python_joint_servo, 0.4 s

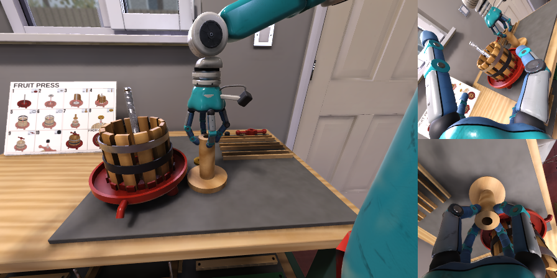R joints 88 78 -99 120 92 -66 -1, 392 -319 138, 0 0 -100, 52 86 0, 32, tips 0 -23 122, 23 0 122, 0 23 123, -23 0 123. L joints 39 38 -42 103 -67 35 -152, 457 12 216, 13 -98 -13, -99 -12 -8, 120, tips 0 67 123, 93 0 112, 0 -66 123, -93 0 112. Torso joints 431. Base. Head -46 24. Camera 141 -67 298, 63 -66 -41, -72 -70 0
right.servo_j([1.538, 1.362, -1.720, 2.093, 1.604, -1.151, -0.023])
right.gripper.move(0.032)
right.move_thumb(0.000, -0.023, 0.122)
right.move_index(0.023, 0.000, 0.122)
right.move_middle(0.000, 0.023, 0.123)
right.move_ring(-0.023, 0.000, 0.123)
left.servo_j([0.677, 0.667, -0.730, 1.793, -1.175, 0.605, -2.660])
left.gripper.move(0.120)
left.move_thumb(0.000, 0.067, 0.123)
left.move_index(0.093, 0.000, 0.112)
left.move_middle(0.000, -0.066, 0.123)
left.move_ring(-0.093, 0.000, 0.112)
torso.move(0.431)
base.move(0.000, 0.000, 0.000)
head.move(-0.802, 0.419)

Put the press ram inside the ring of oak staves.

right.servo_j([1.654, 1.451, -1.705, 2.139, 1.715, -1.236, -0.068])
right.gripper.move(0.017)
right.move_thumb(0.000, 0.003, 0.107)
right.move_index(-0.013, 0.000, 0.098)
right.move_middle(0.000, -0.015, 0.096)
right.move_ring(0.013, 0.000, 0.098)
left.servo_j([0.678, 0.668, -0.729, 1.794, -1.175, 0.605, -2.659])
left.move_thumb(0.000, 0.066, 0.123)
left.move_index(0.095, 0.000, 0.109)
left.move_ring(-0.095, 0.000, 0.109)
